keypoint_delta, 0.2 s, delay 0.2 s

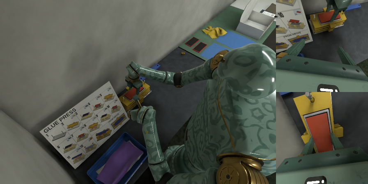R -28 906 694, 0 100 0, 73 0 -68, 55. L 4 810 481, -15 78 60, 97 -1 26, 110. Base. Camera 992, 0 80 60, 100 0 0

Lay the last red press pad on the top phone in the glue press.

R500501500482500517518500484 L500500500
